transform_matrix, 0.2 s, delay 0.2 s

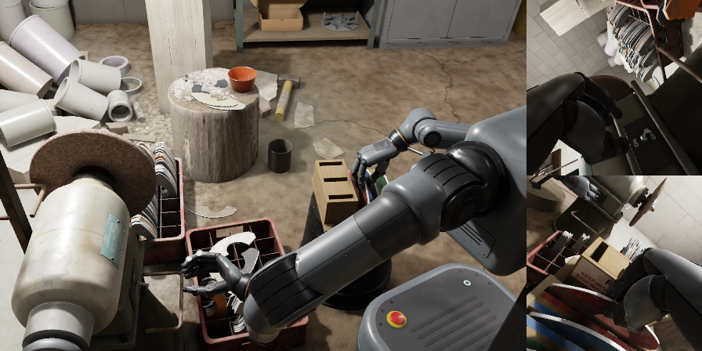R 469 -2 393, 3 17 -98, 36 92 17, 0, tips 17 38 123, 24 53 125, 6 53 124, -14 43 56. L 413 542 348, 37 91 -17, -93 38 -1, 26, tips 17 -26 123, 25 -69 125, 6 -68 125, -14 -68 121. Base. Camera -305 760 1302, 66 -38 -65, -48 -88 2
right matrix: -0.934 0.357 0.028 0.469 0.357 0.918 0.173 -0.002 0.037 0.172 -0.984 0.393; gripper: 0.000; thumb: 0.017 0.038 0.123; index: 0.024 0.053 0.125; middle: 0.006 0.053 0.124; ring: -0.014 0.043 0.056
left matrix: -0.055 -0.926 0.373 0.413 -0.156 0.377 0.913 0.542 -0.986 -0.008 -0.166 0.348; gripper: 0.026; thumb: 0.017 -0.026 0.123; index: 0.025 -0.069 0.125; middle: 0.006 -0.068 0.125; ring: -0.014 -0.068 0.121
base: 0.000 0.000 0.000

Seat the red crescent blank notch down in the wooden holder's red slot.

right matrix: -0.934 0.355 0.038 0.469 0.356 0.913 0.202 -0.004 0.037 0.202 -0.979 0.377; thumb: 0.022 0.070 0.107; index: 0.022 0.034 0.115; middle: 0.006 0.037 0.115; ring: -0.013 0.043 0.056
left gripper: 0.025; index: 0.025 -0.068 0.125; ring: -0.015 -0.068 0.121
